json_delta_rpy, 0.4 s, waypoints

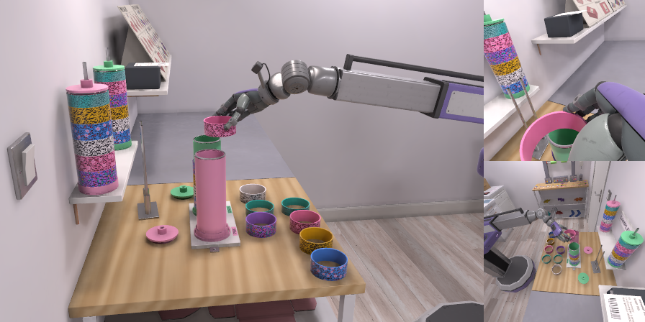R 955 -50 307, 72 17 -68, 22 -98 -1, 82, tips 15 -2 122, 21 96 121, 4 94 123, -13 92 120, -28 91 103. Base. Camera 1061 1104 611, -13 -93 -34, -99 14 0

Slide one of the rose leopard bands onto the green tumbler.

{"arm": {"position": {"x": 31.9, "y": -59.4, "z": -14.2}, "rotation": {"roll": 0.1, "pitch": -0.4, "yaw": -0.5}, "grip": 0.72, "thumb": {"thumb_x": 1.0, "thumb_y": 14.9, "thumb_z": 0.5}, "index": {"index_x": 0.2, "index_y": -9.4, "index_z": 1.6}, "middle": {"middle_x": 0.1, "middle_y": -2.5, "middle_z": 0.1}, "ring": {"ring_x": 0.0, "ring_y": -0.2, "ring_z": 0.0}, "little": {"little_x": 0.0, "little_y": 0.1, "little_z": 0.3}}, "base": {"forward": 0.0, "left": -0.1, "turn_left": 0.0}}
